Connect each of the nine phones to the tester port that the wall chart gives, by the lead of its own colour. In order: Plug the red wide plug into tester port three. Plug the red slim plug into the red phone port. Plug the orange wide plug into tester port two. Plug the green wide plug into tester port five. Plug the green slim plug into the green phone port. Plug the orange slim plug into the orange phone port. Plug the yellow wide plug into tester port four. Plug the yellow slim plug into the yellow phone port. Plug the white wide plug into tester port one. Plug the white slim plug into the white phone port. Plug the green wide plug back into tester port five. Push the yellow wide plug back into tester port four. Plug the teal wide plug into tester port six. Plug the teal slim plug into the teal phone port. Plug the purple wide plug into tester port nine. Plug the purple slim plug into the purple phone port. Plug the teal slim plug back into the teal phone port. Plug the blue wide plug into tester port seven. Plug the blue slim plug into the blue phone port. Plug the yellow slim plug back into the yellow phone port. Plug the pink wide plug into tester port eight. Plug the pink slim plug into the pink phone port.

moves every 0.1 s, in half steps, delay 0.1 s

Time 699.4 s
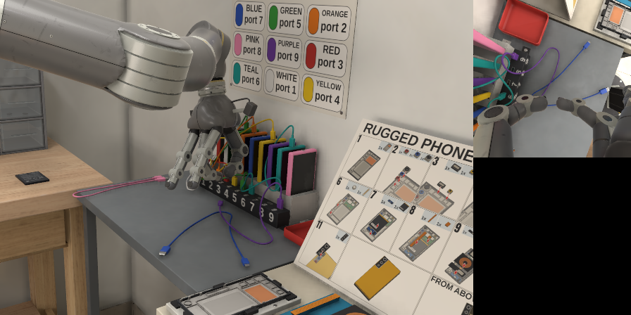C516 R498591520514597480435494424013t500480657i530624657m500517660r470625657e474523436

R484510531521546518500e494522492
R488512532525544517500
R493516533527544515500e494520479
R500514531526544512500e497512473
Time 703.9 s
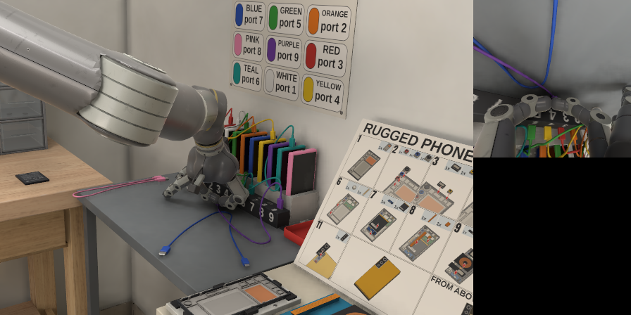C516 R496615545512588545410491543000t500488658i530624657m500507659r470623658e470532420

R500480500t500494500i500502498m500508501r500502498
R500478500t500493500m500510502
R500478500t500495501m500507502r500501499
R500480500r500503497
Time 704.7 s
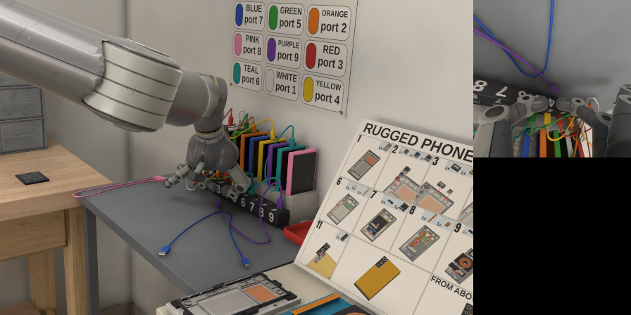C516 R496608545513588545410491543011t500482658i530622659m500516660r470620661e471527419

R499506504500492500500t500499500m500501500r500503497e498508506
R495510509498482499500e498510511
R495512509498480499500e500508513
R496512507498482499500r500503497e501504511
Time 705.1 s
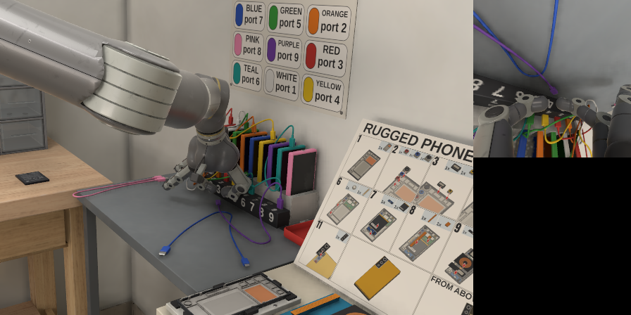C516 R496609546510589545407492537012t500481658i530622659m500517660r470623659e471528420

R499514504498490499500i500503497e499506510
R500516503498496499500
R502520504t500499501
R503520503i500504496
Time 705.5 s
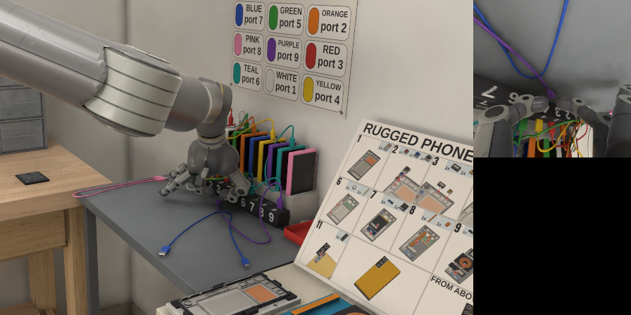C516 R495612547507589545405493529012t500482657i530622659m500517660r470622659e471530422

R503516503t500498501i500504496
R503510503500498503500t500497502
Ri500504496
Rt500497502
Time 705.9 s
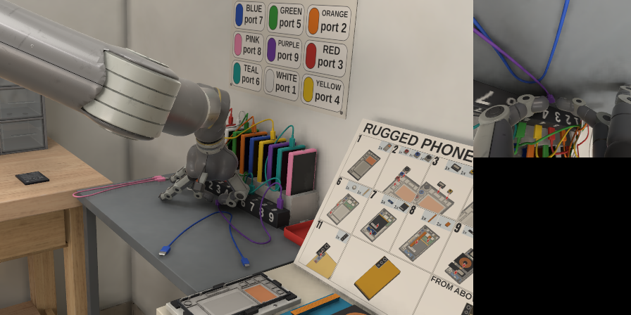C516 R494615547508589545405494529012t500482657i530622659m500517660r470622659e471531422

Rt500498501i500503497m500496500r500502498
R507506504t500499501m500495500
R509508505m500495500
Rm500495500r500503497
Rm500495500
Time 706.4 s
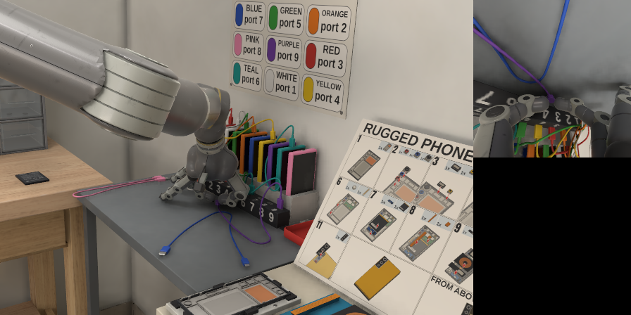C516 R495615547508589545405494530007t500483657i530621660m500513660r470621660e471531422

Rm500495500
R507506504t500499501m500499500
R507496504t500503499i500502498m500495497r500502498
R507484504i500500499r500501499
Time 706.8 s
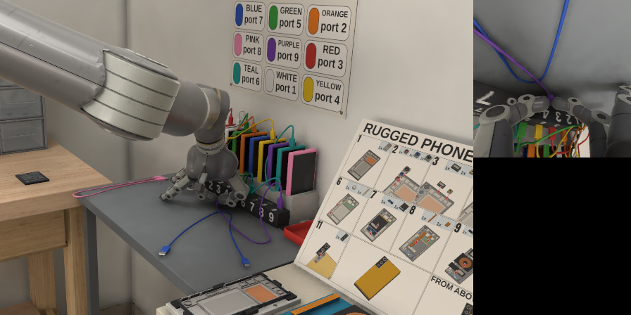C516 R495615547508589545405494530004t500483657i530621660m500510661r470621660e471531422

R506472505i500499500m500495497r500500499e505488504
R505472504t500502500i500500499m500496498r500500499
R502484501i500501499m500495498r500500499
Rt500503500i500502498m500495498r500501499
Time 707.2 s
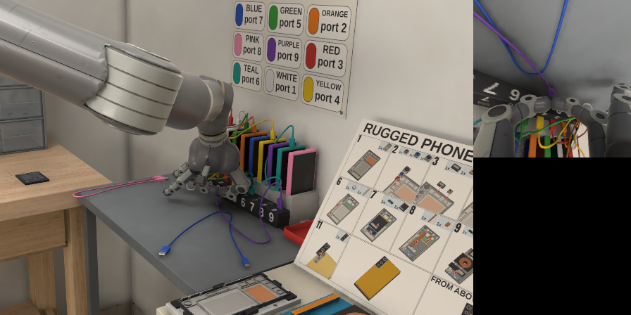C516 R496610548507589545405493529000t500486656i530615665m500506658r470617664e471528422

R500500500t500503499i500502498m500494497r500502498
Rt500504499i500502498m500493497r500502498
Ri500505496r500505496
Rt500501499i500505496m500499498r500505496
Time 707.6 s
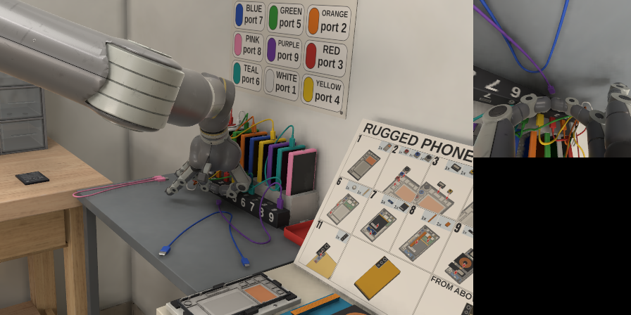C516 R496610548506589545404492528000t500487657i530611668m500505659r470611668e472528422

Rt500496500i500513490m500507500r500513489
Rt500494501i500511491m500511501r500510491
hold
Rt500496501m500506501r500507494
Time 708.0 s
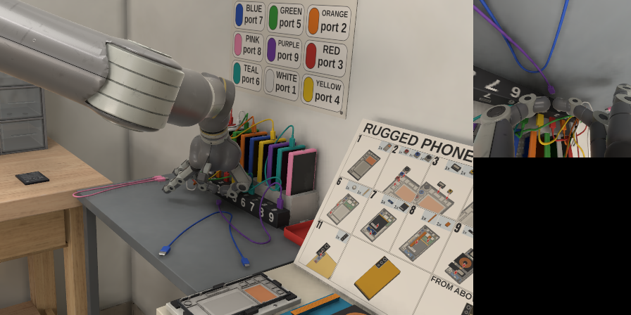C516 R495609548506589545404492528006t500484657i530619662m500513659r470617663e472528422

Rt500496501i500505496r500507494
hold
Rt500496502r500505496
hold
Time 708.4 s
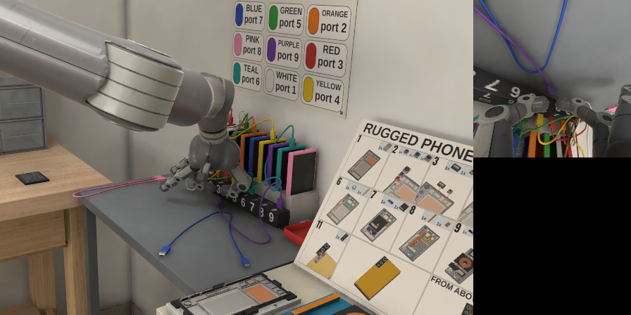C516 R495609548506589545404493528011t500482657i530624658m500517660r470623659e472528422

Rt500496502
hold
R503504500
R503514497499502504500t500496502
R501522496
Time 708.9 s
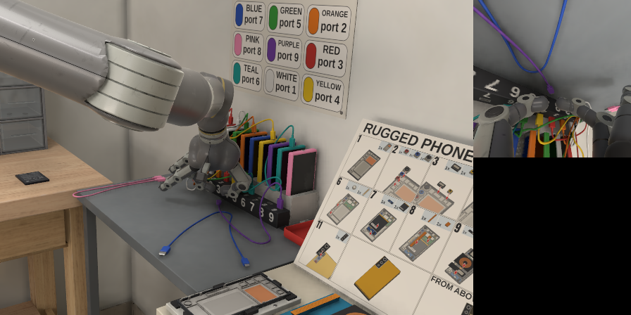C516 R495609548507589545405493529012t500481657i530624657m500517660r470625657e472528422

R503526497499502504500
R504522501
R503518503
R503516503
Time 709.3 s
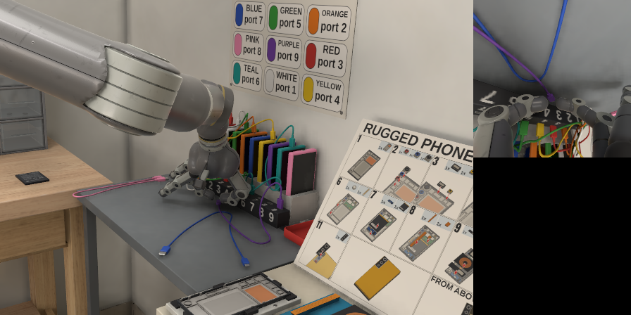C516 R495614547506590544405491531013t500481658i530624657m500517660r470625657e471529422

R505512504
hold
hold
R503504503500504503500t500496501m500501500
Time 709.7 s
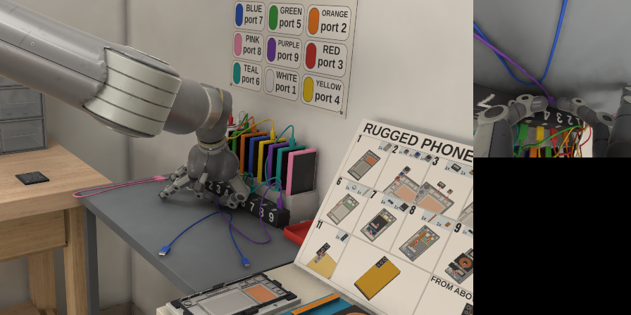C516 R495615547507589544406492532013t500480658i530624657m500517660r470625657e471530422

R503502503500510503500e499504504
R500498503499516502500t500496501m500501500
R499496502499520502500
R497496503500516500500t500501500
